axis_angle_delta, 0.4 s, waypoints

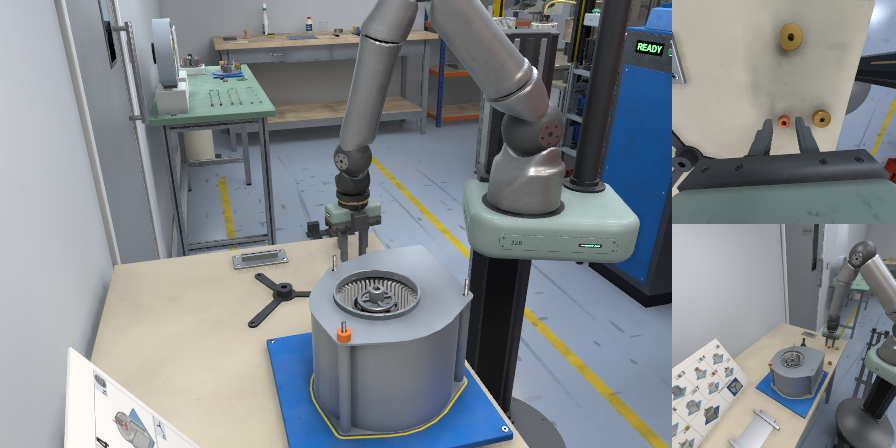R 95 -352 25, 0 0 -100, -49 87 0, 32. Base. Camera 1136 -239 586, -90 -13 -42, -13 99 -2

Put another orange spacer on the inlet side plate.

position: 0.1 0.0 -1.2
base: 0.0 0.0 0.0
